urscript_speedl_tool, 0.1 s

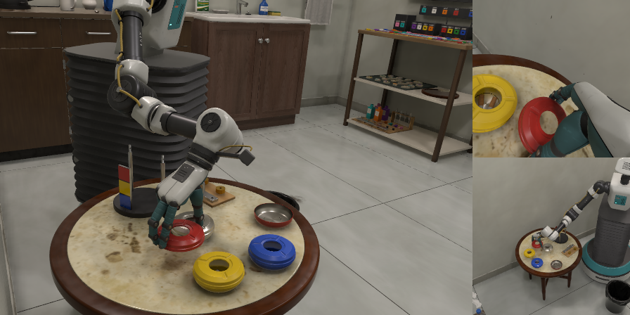R -84 462 716, -2 100 -1, -67 -2 -74, 92, tips 15 -6 125, 24 100 126, 6 101 126, -10 41 58, -21 40 53. Base. Camera 1030, 2 38 93, 100 -6 0

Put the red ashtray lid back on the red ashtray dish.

speedl(in_tool([0.040, -0.110, -0.011, 0.03, 0.03, -1.06]), a=5)
rq_move(50)
set_thumb([0.000, 0.000, 0.000])
set_index([0.000, 0.000, 0.000])
set_middle([0.000, 0.000, 0.000])
set_ring([0.001, 0.008, -0.013])
set_little([0.000, 0.000, 0.000])
set_base([0.000, 0.000, 0.00])
